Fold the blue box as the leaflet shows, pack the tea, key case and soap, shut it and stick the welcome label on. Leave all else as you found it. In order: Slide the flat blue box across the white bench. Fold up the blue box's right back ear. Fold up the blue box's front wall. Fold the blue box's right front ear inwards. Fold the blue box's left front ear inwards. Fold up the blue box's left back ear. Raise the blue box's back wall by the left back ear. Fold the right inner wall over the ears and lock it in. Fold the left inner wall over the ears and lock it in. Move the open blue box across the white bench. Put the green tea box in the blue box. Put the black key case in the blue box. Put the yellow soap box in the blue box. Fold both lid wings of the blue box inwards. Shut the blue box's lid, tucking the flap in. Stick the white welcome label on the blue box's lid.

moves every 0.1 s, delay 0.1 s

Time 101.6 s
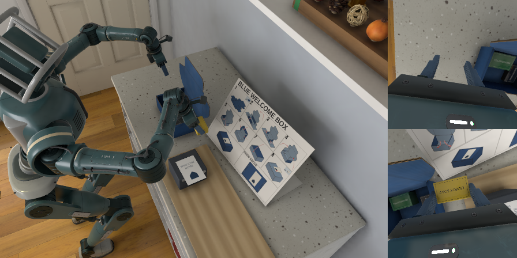C551 R503746458543589515534500406075e470694378 L463748546524597510542499409060e380708562

R474502536
R474501536501498500500
R474501536501498500500
R474502536500498500500
R473502536500498500500e496498536
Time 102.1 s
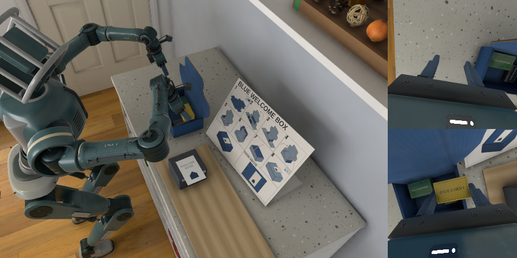C551 R489747478542589517538500407075e470694396 L463748546524597510542499409060e380709562

R473502536501498500500e494497536
R474501536501497500500
R474502536
R480501528500498500500
R490500513
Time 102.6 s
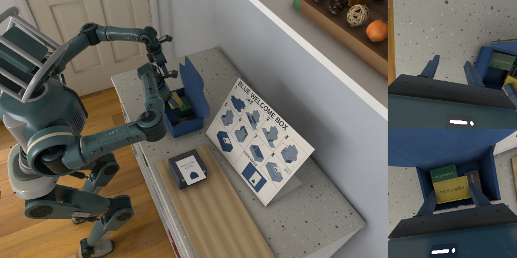C551 R474748497541589519541500409075e465694415 L463748546524597510542499409060e380708562

hold
hold
hold
R499512502
R498525502
